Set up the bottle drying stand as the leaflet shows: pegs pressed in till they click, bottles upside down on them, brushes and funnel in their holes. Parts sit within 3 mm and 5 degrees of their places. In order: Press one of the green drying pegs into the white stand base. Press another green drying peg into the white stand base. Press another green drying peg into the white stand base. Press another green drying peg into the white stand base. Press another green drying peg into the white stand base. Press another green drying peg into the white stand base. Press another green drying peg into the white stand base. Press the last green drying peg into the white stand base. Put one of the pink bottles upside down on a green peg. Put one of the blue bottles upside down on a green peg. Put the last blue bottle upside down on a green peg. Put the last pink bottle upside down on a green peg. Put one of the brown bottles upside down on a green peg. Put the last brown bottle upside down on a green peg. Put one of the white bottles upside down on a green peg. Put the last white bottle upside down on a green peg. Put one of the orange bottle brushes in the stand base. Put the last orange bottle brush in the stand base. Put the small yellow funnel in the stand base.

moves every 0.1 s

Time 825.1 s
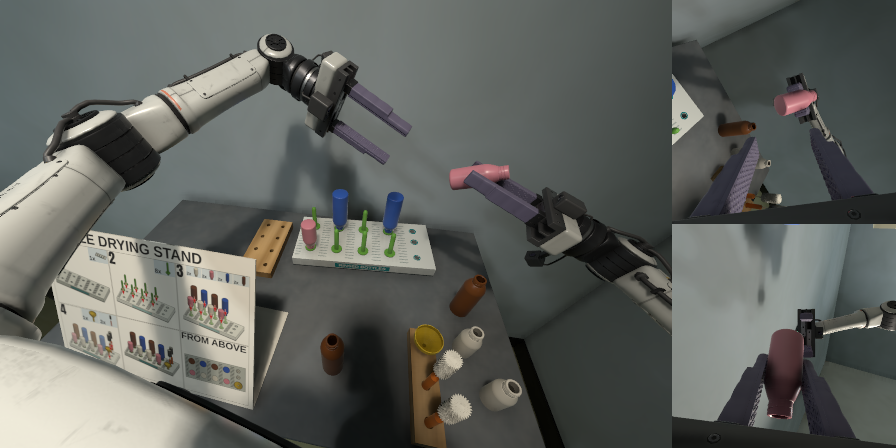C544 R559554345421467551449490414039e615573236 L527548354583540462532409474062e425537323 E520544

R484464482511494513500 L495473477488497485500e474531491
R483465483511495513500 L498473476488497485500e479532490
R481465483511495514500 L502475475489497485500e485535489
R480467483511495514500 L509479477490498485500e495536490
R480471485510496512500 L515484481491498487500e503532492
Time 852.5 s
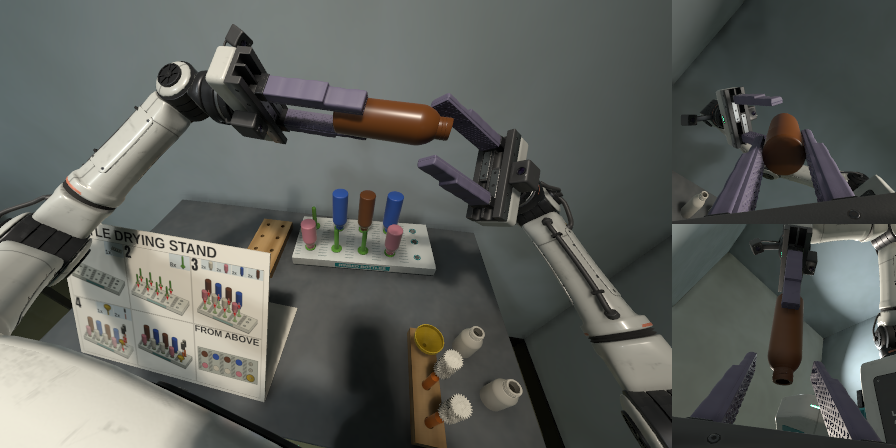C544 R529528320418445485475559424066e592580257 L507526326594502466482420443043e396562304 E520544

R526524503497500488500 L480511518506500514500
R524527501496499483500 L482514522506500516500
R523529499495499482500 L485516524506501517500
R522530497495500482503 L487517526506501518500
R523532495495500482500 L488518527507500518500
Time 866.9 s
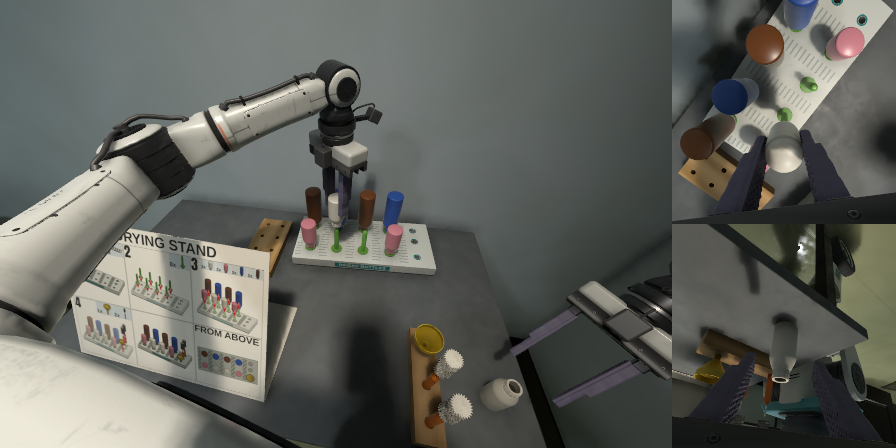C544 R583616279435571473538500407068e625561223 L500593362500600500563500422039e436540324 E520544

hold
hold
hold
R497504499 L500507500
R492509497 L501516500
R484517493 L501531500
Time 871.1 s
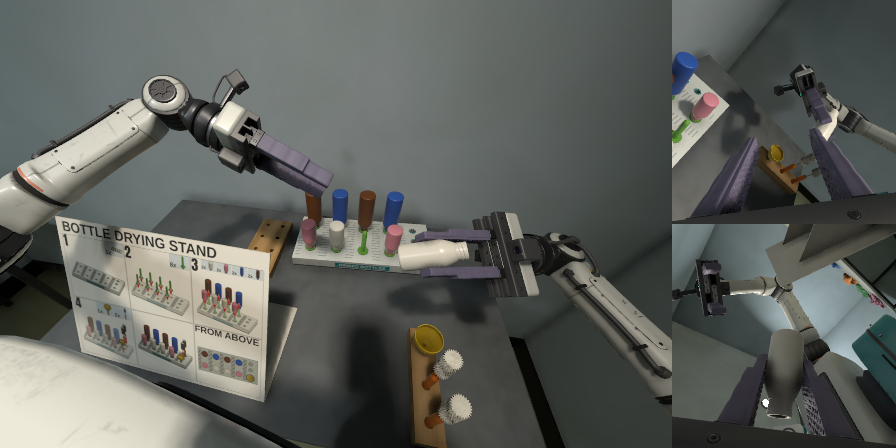C544 R528563305405473481504549413039e605581242 L495557334589540478520422441062e386553299 E520544

R478471517503501517500 L500475478495499482500
R479471517503501517500 L502477478496500483500
R480471517503501517500 L505478478496500483500
R480472516503501516500 L511482481496499483500e494511487
R482473514503501515500 L515488485496499485500e502521493
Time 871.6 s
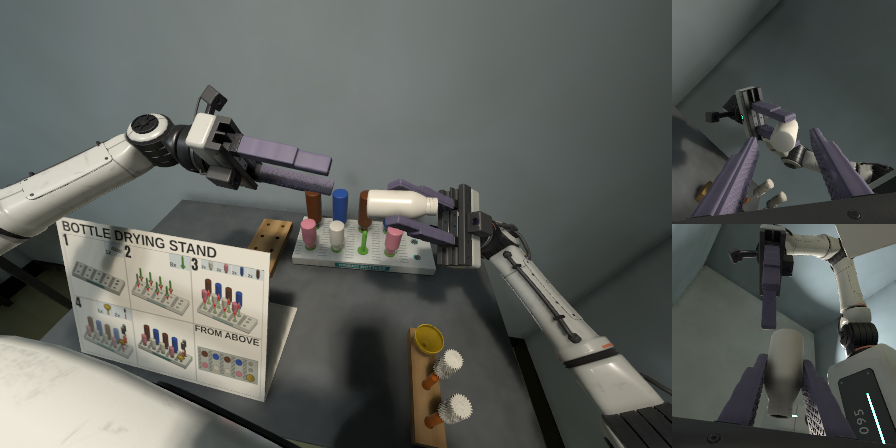C544 R517547314418446479486553416039e588586253 L499545323597507478495415447062e379555289 E520544

R487480511502501512500 L514493491498500491500e507521499
R492487507501501508500 L511497495e507515502
R497493503 L506500498e504506502
R499498501500500501500
R500500500
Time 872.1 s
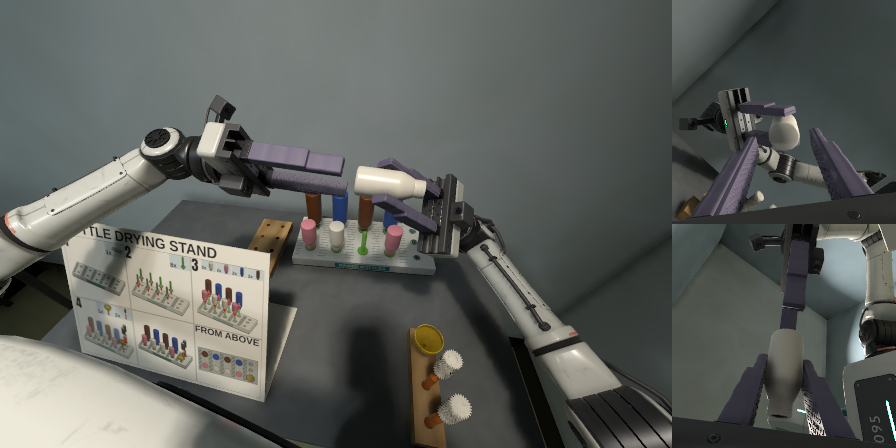C544 R514542317424438479480552417039e580587257 L502545321598502478490415448062e381561289 E520544

hold
L502500500
L507500499e505507503
L513500497499500500500e510513506
L522499495
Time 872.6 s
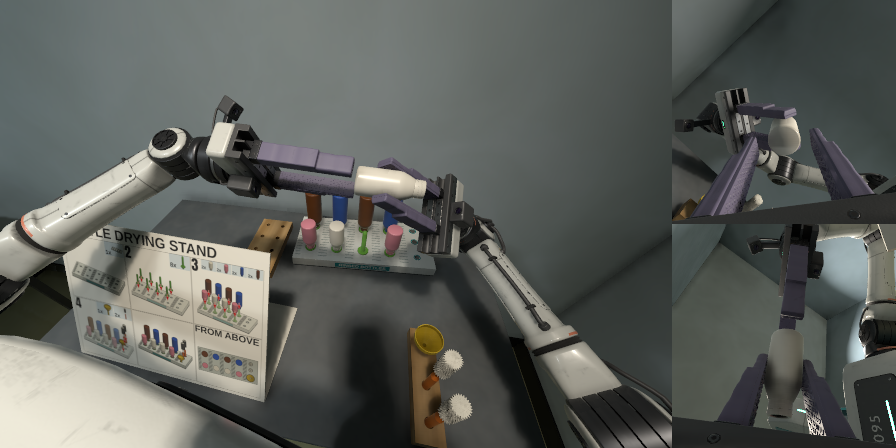C544 R514542317424438479480552417039e580586257 L507544320597502478490415449062e384564290 E520544

L528500494
L522500495
L512500497
L504500499
L501501500
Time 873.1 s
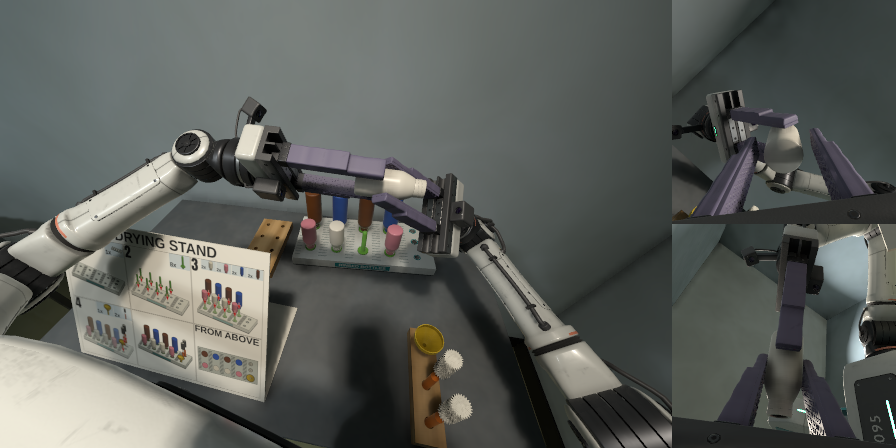C544 R514542317424438479480553417039e580587257 L515544318597502478490415449062e389567295 E520544

hold
L500500500500500500460
L500500500500500500460
L500500500500500500460
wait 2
L500500500500500500460
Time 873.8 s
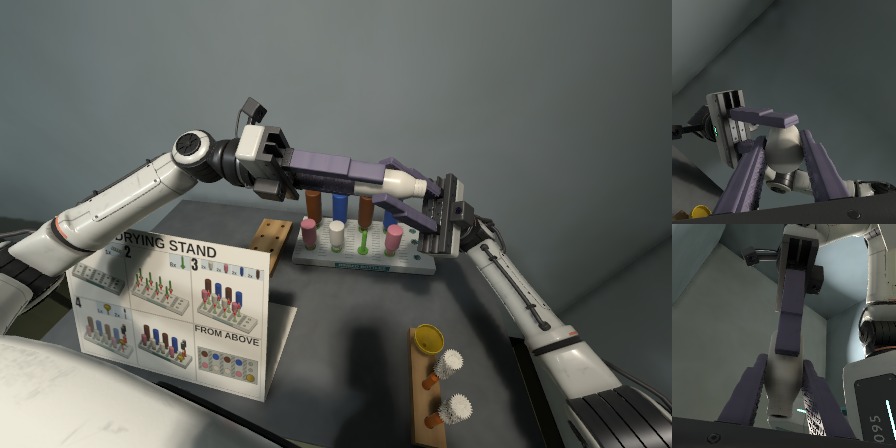C544 R514542317424438479480553417039e580587257 L515544318597502478490415449039e389567295 E520544

L500500500500500500490
L500500500500500500490
R500500500500500500523 L500500500500500500490
hold
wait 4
R503502501 L497500500
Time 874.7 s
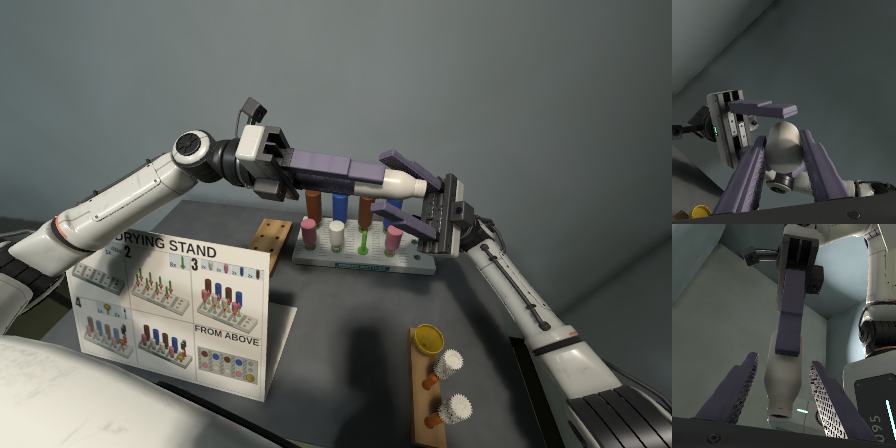C544 R514542317424438479480553417062e580587257 L515544318597502478490415449039e389567295 E520544

R508507502 L493500501
R515512504500500499500 L487500503501500502500
R521518506501501497500 L482501506501500504500
R522519505502502493500 L482505509502500508500
R517515501502503487500 L486509513503500513500
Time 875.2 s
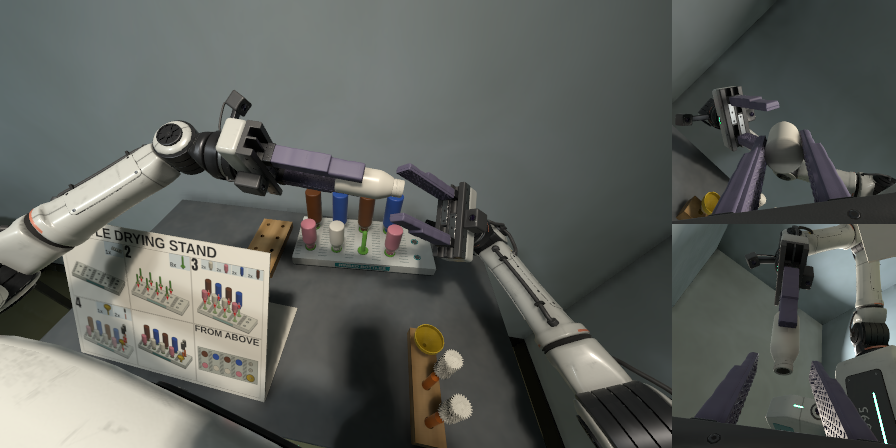C544 R523549319421443479482555418062e583584258 L508545321597509478496415447039e385563293 E520544

R512511498502503483500 L491512516503500515500
R512509495503503482500 L495514518503500516500
R513507494503504482500 L499515520503500516500
R513506493503504483500 L502516520504499517500
R513505492503504483500e530483487 L504516519504499517500
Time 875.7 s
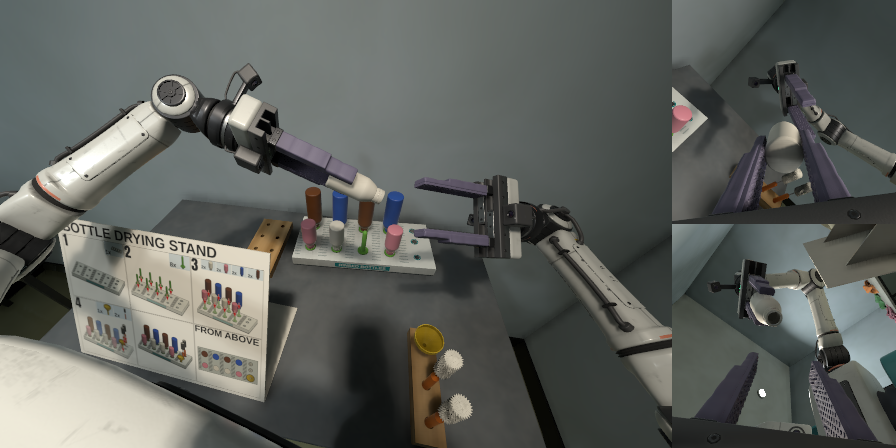C544 R530554316405473484496562422062e599578253 L505553331590539479521421442039e391556302 E520544

R513505491503504482500 L504516519504500516500
R514505491503504482500 L506517519504500516500
R514504491503504482500 L507517518504499516500
R515504491503504482500 L507517517504499516500
R515504491503504483500 L507517516504500516500
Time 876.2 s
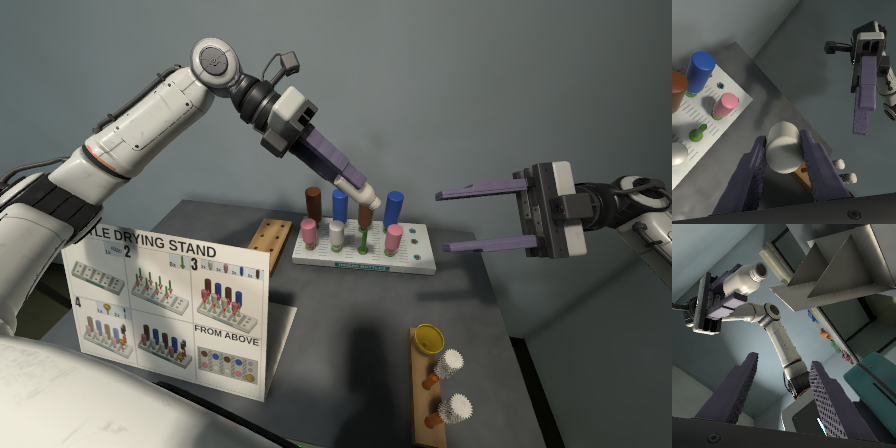C544 R537556311401508491512565425062e613567245 L509562341573566483544436437039e404551313 E520544

R515503491503503483500 L508517516504500516500e527485516
R515503491503503482500 L508517516504499516500
R515503490503504482500 L508517515504499516500
R516503490503504483500 L508517515504500517500
R517502491503504483500 L508517514504500517500
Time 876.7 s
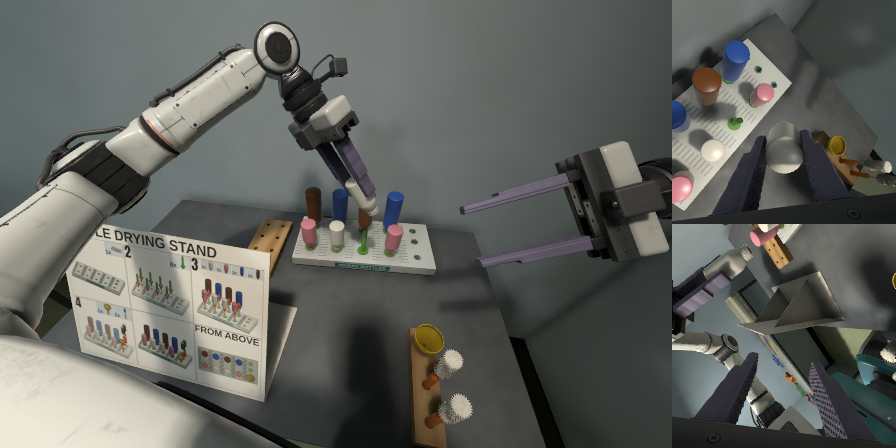C544 R546558306409541500528563427062e622556237 L513572350549586488561457433039e421544321 E520544

R517502491503504482500 L508518513504499516500
R516502491503503482500 L507518513504499515500
R516502491502503482500 L507518512504500516500
R517502491502504483500 L507518511504500516500
R518501491503504483500 L506519510504500516500
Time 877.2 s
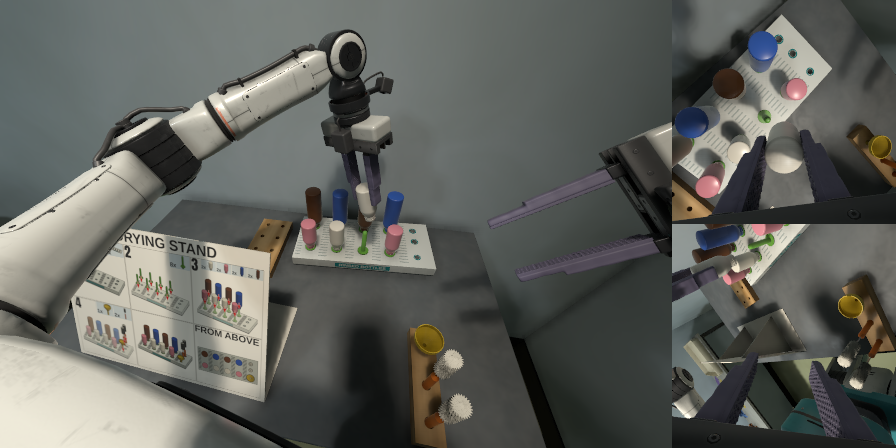C544 R555559301428569509543554428062e626546232 L517582357520598495571482432039e441538324 E520544

R518501492503504482500 L504519509504500515500
R518501492503504482500 L503520507504500513500
R515501494502503486500 L501518504503500509500
R511501495501502490500 L501514501
R506501497501501494500 L501509501
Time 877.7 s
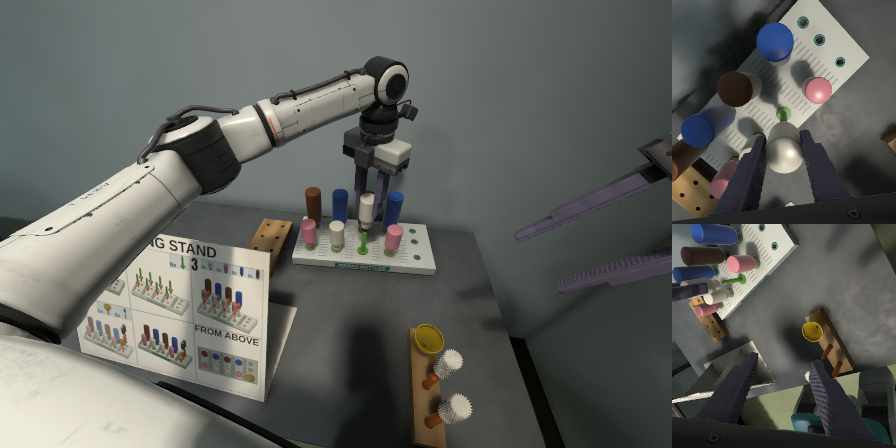C544 R564560297451586517552544427062e628539229 L518592360500600500572500431039e454537323 E520544

R502500499 L500504500
hold
L500500500
hold
L500504500
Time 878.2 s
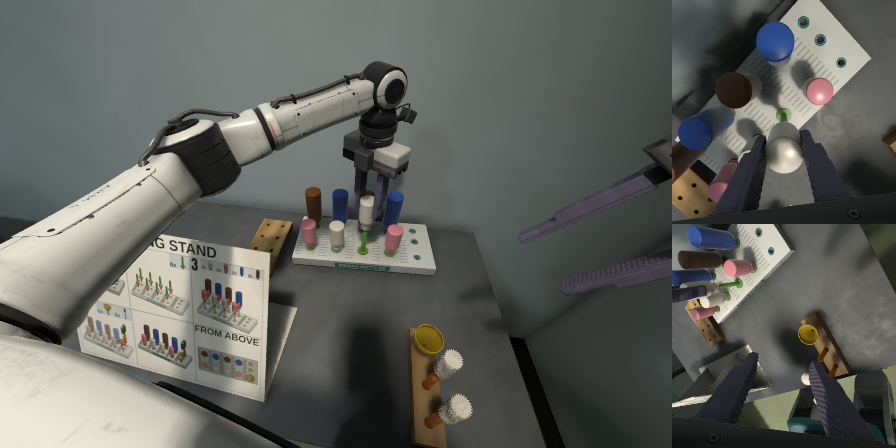C544 R565560297453586517553543427062e628539229 L519593360500600500572500431039e454538323 E520544

L500510500
L500522500
L500537501e497515499
L500543500e498517499
L500538500
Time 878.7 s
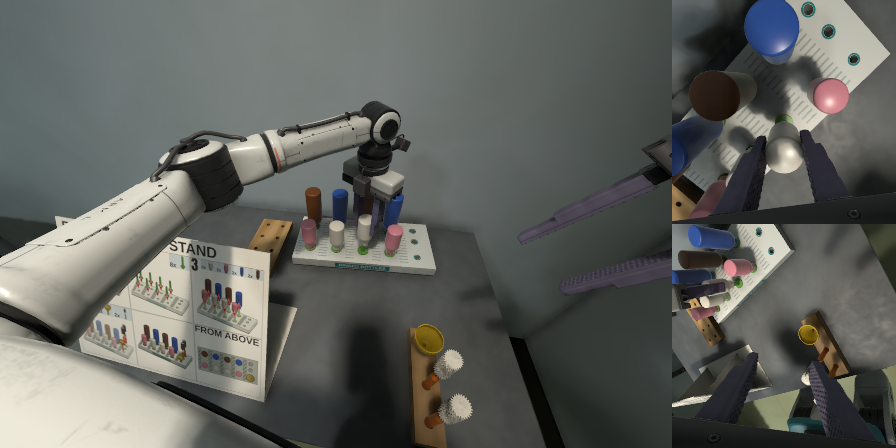C544 R565560297453586517553543427062e628539229 L518610360500600500572500431039e453544323 E520544

R500500500 L500526500
L500514500
L500506500501500500519
hold
hold
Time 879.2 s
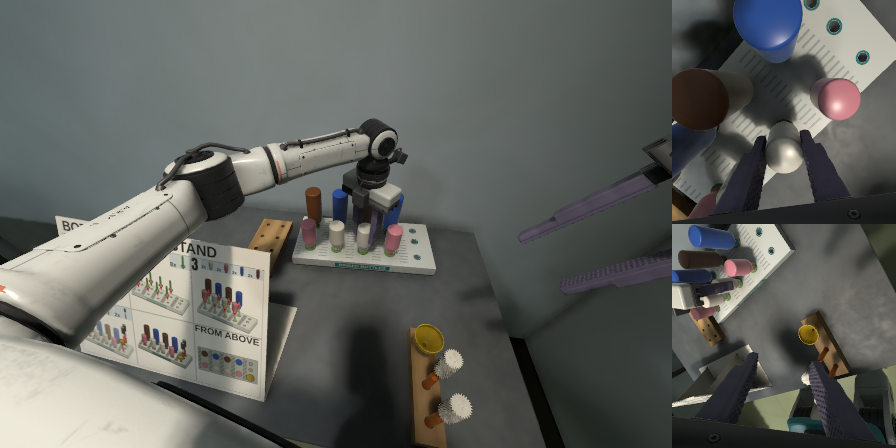C544 R565560297453586517553544427062e628539229 L519615360500600501572500431039e453548322 E520544

hold
hold
hold
R498502499499501498500 L500497500
R495506498498502496500 L501493500
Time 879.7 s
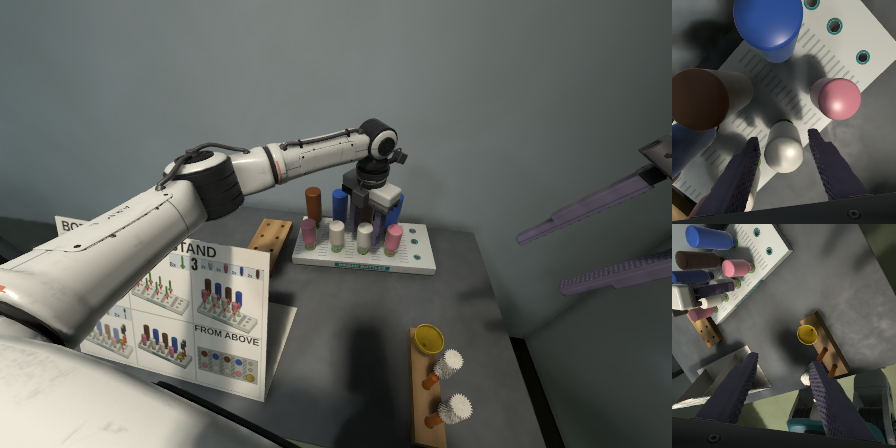C544 R564560297454587517553542427062e628539229 L518616360500600500572500431058e453548322 E520544

R490510496497503492500 L500488500
R485513493495505488500e494489518 L500482500
R482514493494507485500 L499478500500499500500
R481514493495508484500 L498479499
R480514492496508484472 L495481496500498500500
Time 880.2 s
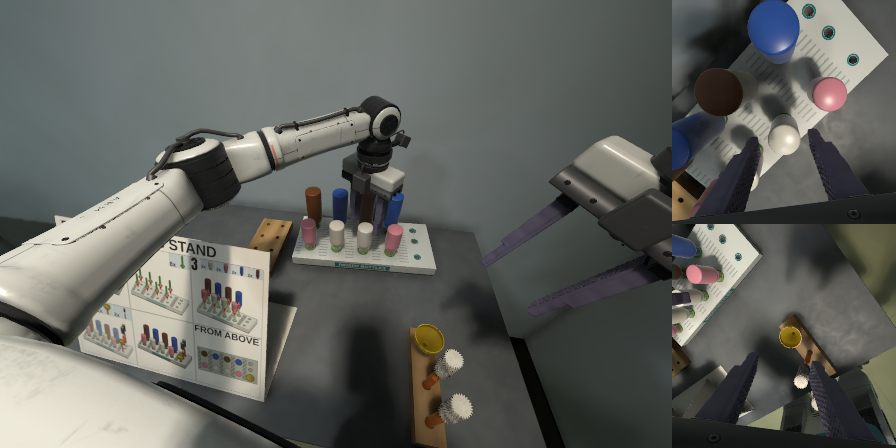C544 R555568293480597512552521417062e623533241 L518605359500600501573500432058e453544323 E520544

R478514491496508484500e479478533 L489482492499497500500
R477515491496507484500e476475533 L485484490499497500500
R477517491497507484500e470472533 L483487489500497500500
R477518490498508484500e465467531 L483489488500497500500
R477519489499508484500e458466530 L482490487499497500500
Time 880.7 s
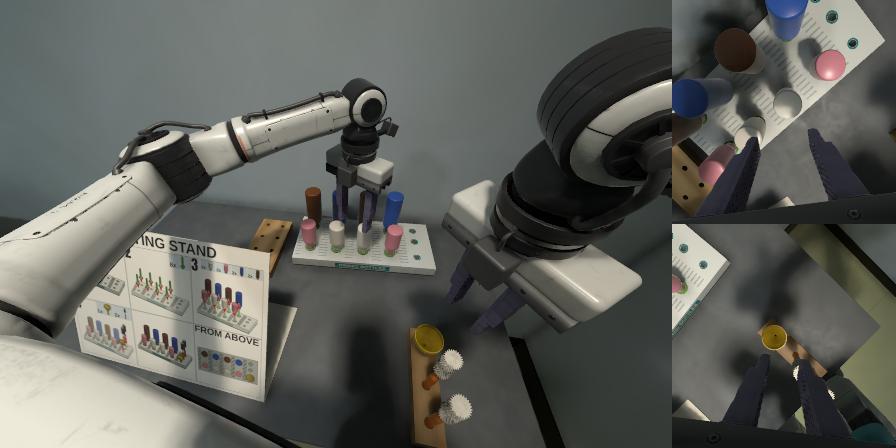C544 R542577288513599507542501409034e607519259 L509597354501600501577500437058e442542324 E520544

R477520489500508484500e452472530 L481491486499497500500
R478522490501508484500e446477528 L480493486500497501500
R479524489502508485500e443487526 L480493486500497501500
R480525488503508485500e441496523 L479492485499497500500
R483528488504509485500e438495517 L482493487499497500500
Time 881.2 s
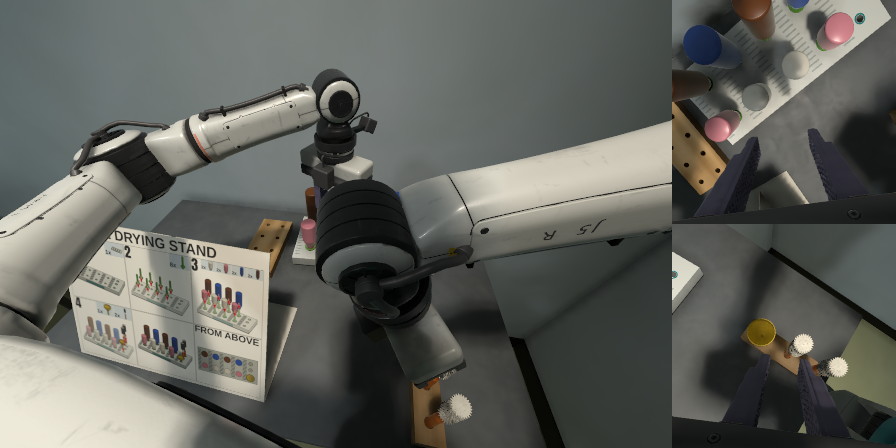C544 R531591282544589506526493404034e576509275 L498593346500600501581500441058e429541323 E520544

R488530489505509486500e441500512 L487495491
R496532492506509487500 L493496495499499500500
R505533494507510488500e468528511
R509527497506508491500e485530509
R509517499e498517504
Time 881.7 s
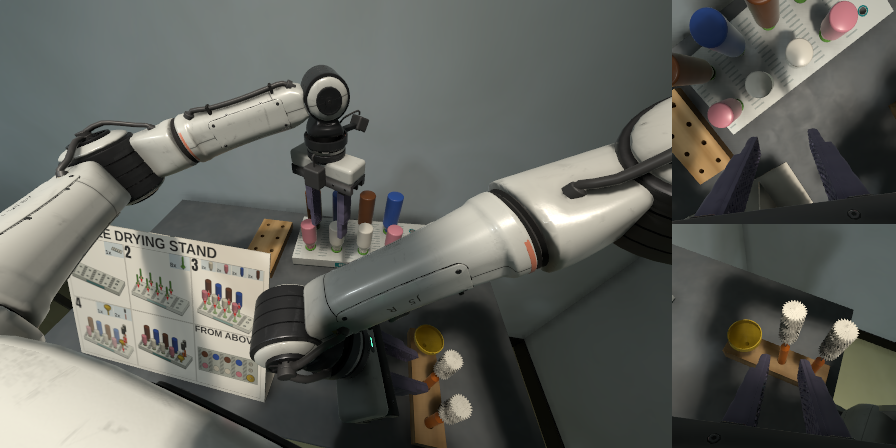C544 R531607278564576505508500400034e553518281 L496592344500600500582500442058e425541322 E520544

R506508499e503506501
hold
R500501500
hold
R500500500
R502502500
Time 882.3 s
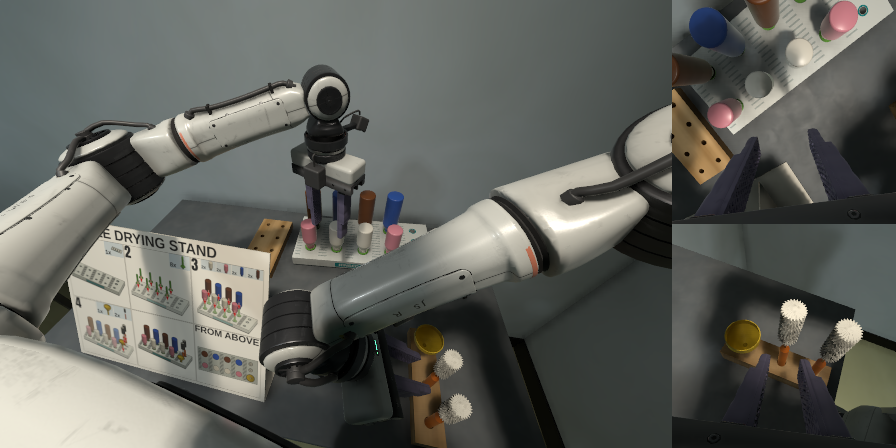C544 R533608278564577505509500400034e554519281 L496592344500600500582500442058e425541322 E520544

R505506500
R511513501
R519522502
R522526502
R520525502
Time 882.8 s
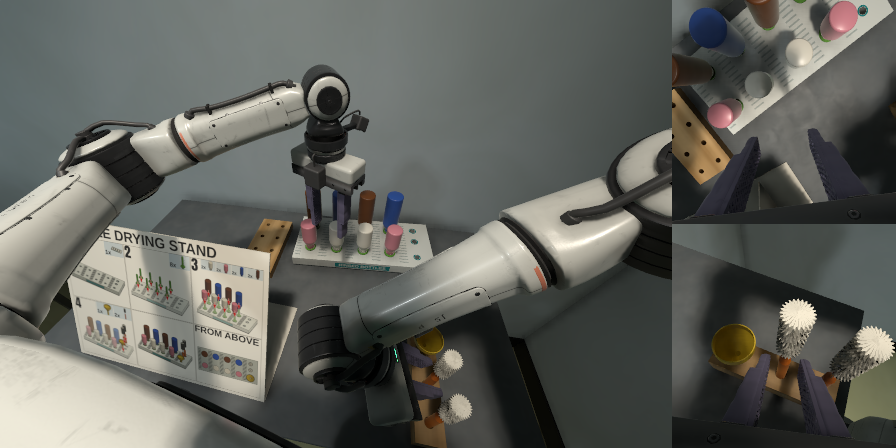C544 R541619279564577505508500400034e559523282 L496592344500600500582500442058e425541322 E520544

R515518501
R509510500
R504505501
hold
R500500500
R500499500500500500466
